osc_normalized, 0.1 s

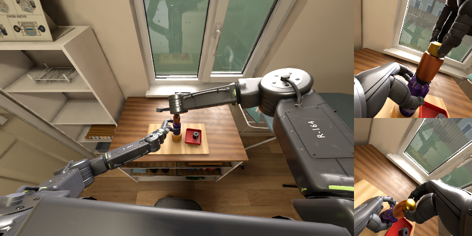R 538 41 266, 0 0 -100, 100 0 0, 23, tips 12 21 104, 20 57 105, 5 56 105, -8 36 47, -18 35 42. L 537 47 162, 41 -77 -50, -88 -47 0, 40, tips 12 -11 104, 21 -64 105, 4 -64 105, -9 -36 47, -18 -35 42. Base. Head 5 52. Camera 129 7 760, 61 5 -79, 8 -100 0

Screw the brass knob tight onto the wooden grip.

[0.000, 0.000, 0.000, -0.001, 0.001, 0.056, 0.78, -0.006, -0.027, 0.006, -0.001, 0.012, 0.003, 0.001, 0.016, 0.006, 0.000, 0.000, 0.000, 0.000, 0.000, 0.000, 0.000, 0.000, 0.000, 0.000, 0.000, 0.000, 0.37, 0.000, 0.000, 0.000, 0.000, 0.000, 0.000, 0.000, 0.000, 0.000, 0.000, 0.000, 0.000, 0.000, 0.000, 0.000, 0.000, 0.000, 0.000, 0.000, 0.000]
